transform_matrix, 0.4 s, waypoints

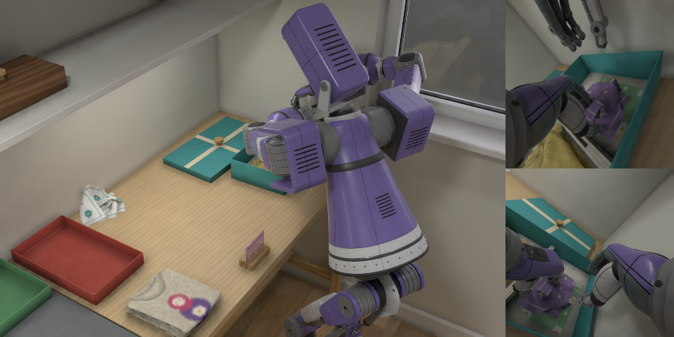R 619 -253 152, 3 1 -100, 89 46 3, 50, tips 15 14 124, 21 79 125, 4 80 125, -12 80 121. L 572 -187 44, 3 -9 -100, -100 8 -3, 42, tips 15 -18 124, 21 -75 126, 4 -75 125, -13 -76 122. Base. Camera -1077 965 1281, 72 -42 -55, -51 -86 0
right matrix: -0.462 0.886 0.030 0.619 0.887 0.462 0.013 -0.253 -0.002 0.033 -0.999 0.152; gripper: 0.050; thumb: 0.015 0.014 0.124; index: 0.021 0.079 0.125; middle: 0.004 0.080 0.125; ring: -0.012 0.080 0.121
left matrix: -0.083 -0.996 0.025 0.572 -0.993 0.080 -0.089 -0.187 0.087 -0.033 -0.996 0.044; gripper: 0.042; thumb: 0.015 -0.018 0.124; index: 0.021 -0.075 0.126; middle: 0.004 -0.075 0.125; ring: -0.013 -0.076 0.122
base: 0.000 0.000 0.000

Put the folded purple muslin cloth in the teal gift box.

right matrix: -0.462 0.886 0.030 0.619 0.887 0.462 0.013 -0.253 -0.002 0.032 -0.999 0.152; thumb: 0.015 0.014 0.125; index: 0.021 0.079 0.126; ring: -0.012 0.081 0.121
left matrix: -0.083 -0.996 0.025 0.572 -0.993 0.081 -0.089 -0.187 0.087 -0.032 -0.996 0.031; ring: -0.012 -0.076 0.122
